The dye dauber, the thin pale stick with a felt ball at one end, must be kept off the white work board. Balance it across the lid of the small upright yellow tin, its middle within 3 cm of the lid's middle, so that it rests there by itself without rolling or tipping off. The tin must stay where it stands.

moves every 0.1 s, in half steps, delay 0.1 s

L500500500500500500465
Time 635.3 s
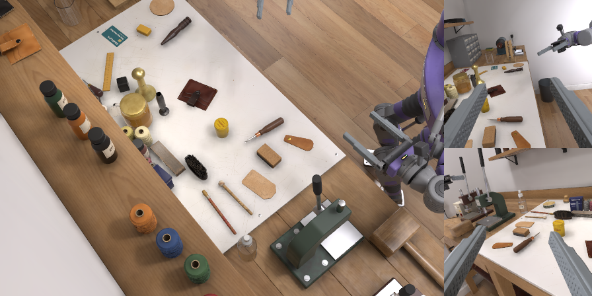C563 R520794514487507401406532514080e617746549 L566773409437507577577502563080e648726443

L490508500496500497500
L473520503489498492500
L454534506482496486500
L444544506475496481500
L440548505470496476500
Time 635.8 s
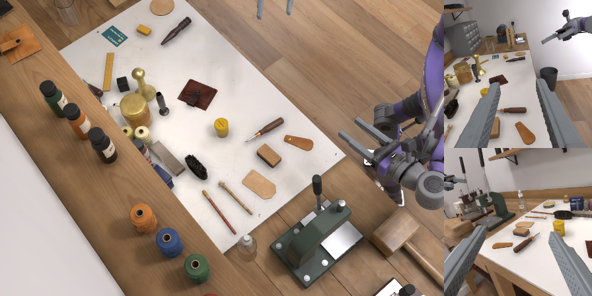C563 R520794514487507401406532514080e617746549 L558780410437522574577503564045e647726443

L440548503468494476500
L442548503468494476500
L443548501470494476500
L441548499470494478500
L442546495468494478500
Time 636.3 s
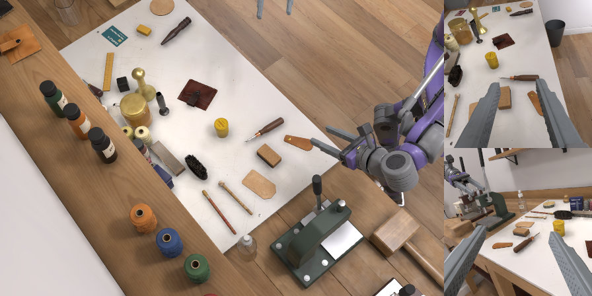C563 R520794514487507401406532514080e617746549 L542793411442555561575506566045e646726444

L444546494468494476500
L444544494468494476500
L443544489468494476500
L441542487470494478500
L440542483470494478500
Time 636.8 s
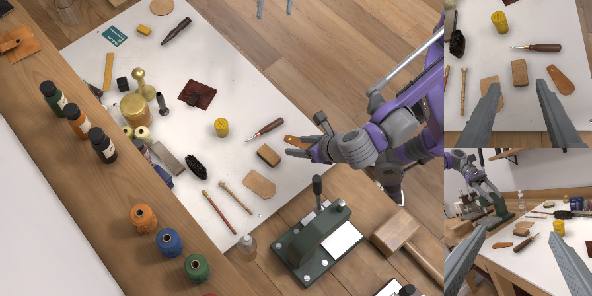C563 R520794514487507401406532514080e617746549 L527804409454580538573509567045e639728441

L439540480468494476500
L429542475473496479500
L419546466480496486500
L412550459489498494500
L409548452
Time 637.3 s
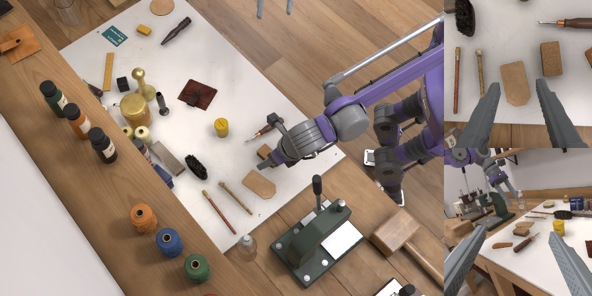C563 R520794514487507401406532514080e617746549 L507816401467592519573512568045e620738433

L418544450
L432542453
L452540463
L472536476
L488524488
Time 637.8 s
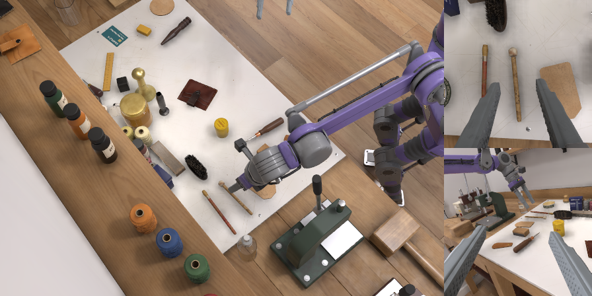C563 R520794514487507401406532514080e617746549 L490828391467592519573512567045e604752424

L497510495
hold
hold
L496522501500500500477
L491544502
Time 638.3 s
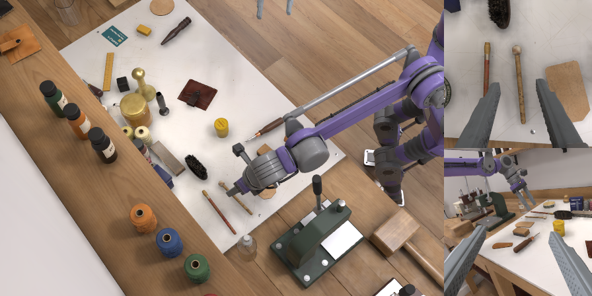C563 R520794514487507401406532514080e617746549 L490832391466592519573513568042e603754424

L487562504
L487566504498498498500
L491550502
L496526501500500500500
L498510500
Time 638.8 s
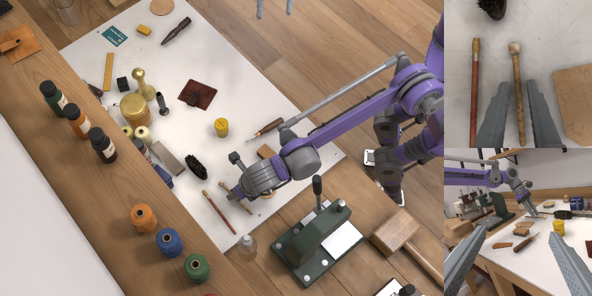C563 R520794514487507401406532514080e617746549 L488843391467593518572513568022e599759423

hold
hold
hold
L500498500500500500484
hold
L500500500
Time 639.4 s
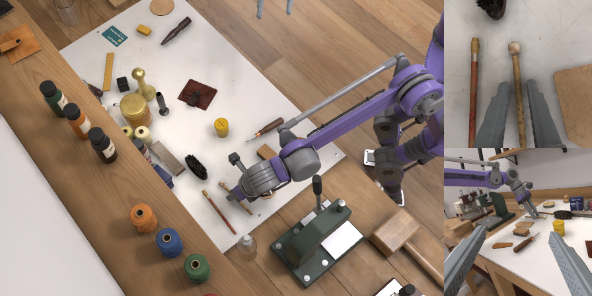C563 R520794514487507401406532514080e617746549 L487844391467593518572513568012e599759423

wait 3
L500502500500500500497
hold
hold
L500478502
L499452504500498498500
L498424512500492498500
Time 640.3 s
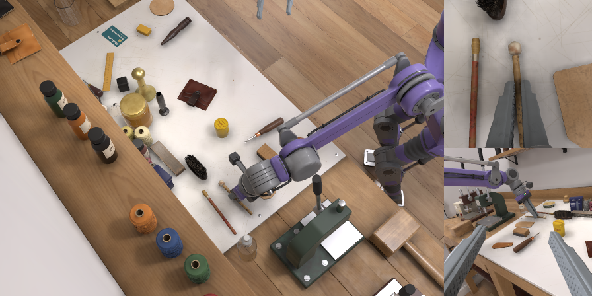C563 R520794514487507401406532514080e617746549 L487841391467593518572513568007e600758423

L498408524502486498500
L494406544505482497500
L491416561505478497500
L487438581505476495500
L486458595505474495500
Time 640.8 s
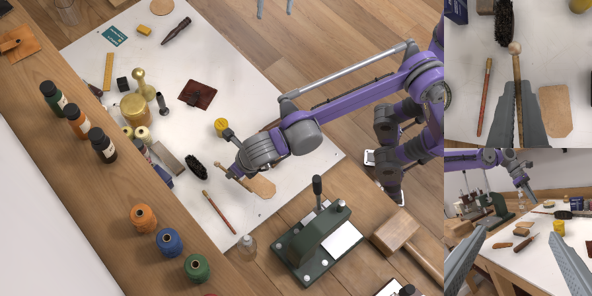C563 R520794514487507401406532514080e617746549 L486818402467593516561508579007e604751430

L485478603505474497500
L484492605503476496500
L484506605505476495500
L485514603505476495500
L487526591505478497500
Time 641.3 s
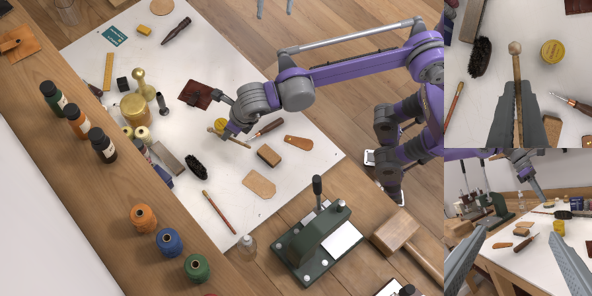C563 R520794514487507401406532514080e617746549 L483815430468594512542502591007e604748441

L490536575503480496500
L493540546502486498500
L498536522
L501520506502498500500
L500506502
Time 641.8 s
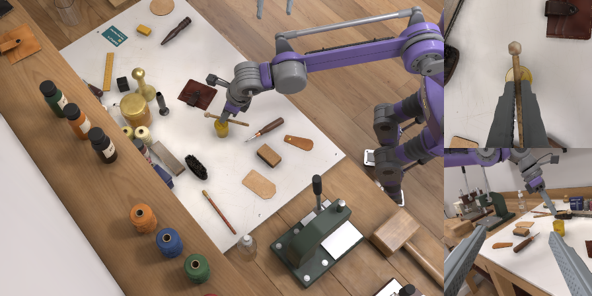C563 R520794514487507401406532514080e617746549 L481824444468594510530500595007e603748445

hold
hold
L492508500
L484516501498500498500
L483526503
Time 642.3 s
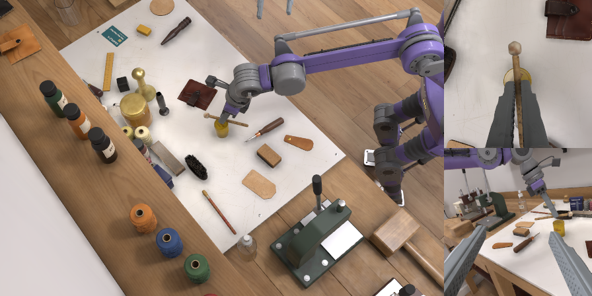C563 R520794514487507401406532514080e617746549 L479826444469594510530500595007e601751445

L489530502
L496522501
L500508500
hold
L500500500
hold
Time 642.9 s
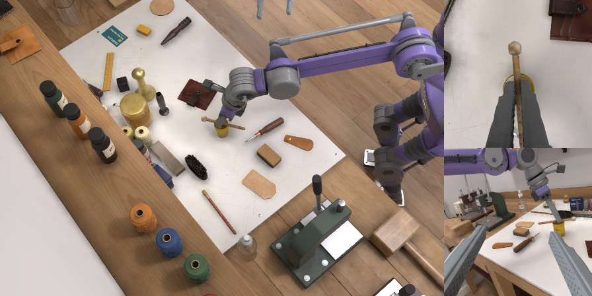C563 R520794514487507401406532514080e617746549 L478830444469595509530500595007e599753445

hold
L500500500500500500523
hold
hold
hold
hold
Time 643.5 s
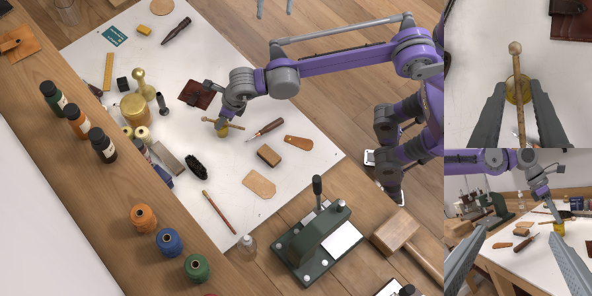C563 R520794514487507401406532514080e617746549 L478830444469595509530500595030e599753445

hold
L502486500
L502470498
L509448498
L515430497
L522422494
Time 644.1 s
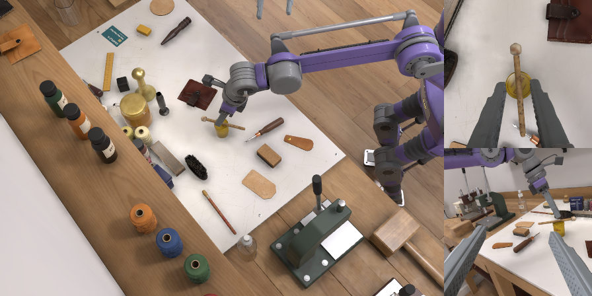C563 R520794514487507401406532514080e617746549 L480818444469595509530500595030e602750445

L526424493
L524436492
L520452493
L511474496
hold
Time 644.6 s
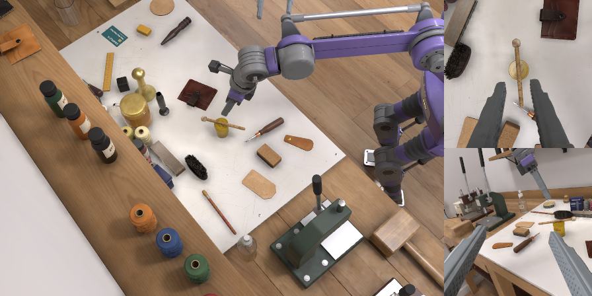C563 R520794514487507401406532514080e617746549 L485805442469595509530500595030e608745445

hold
hold
hold
hold
hold
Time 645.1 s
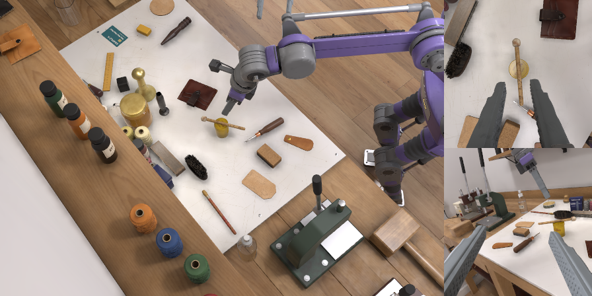C563 R520794514487507401406532514080e617746549 L485805442469595509530500595030e608745445

hold
hold
hold
hold
hold
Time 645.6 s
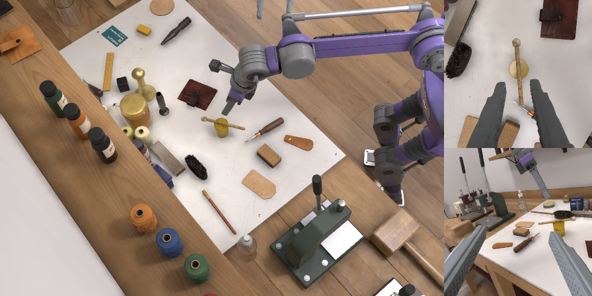C563 R520794514487507401406532514080e617746549 L485805442469595509530500595030e608745445

done
